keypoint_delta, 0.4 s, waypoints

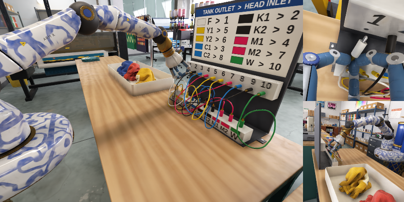R 163 238 785, 50 85 18, 22 7 -97, 2, tips 0 -13 132, 10 6 131, -1 2 132. Base. Camera 1190, -1 44 90, 100 3 0

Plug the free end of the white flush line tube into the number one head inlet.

R509500506503501496501500505t500504498i496498497m505496496 B500500500
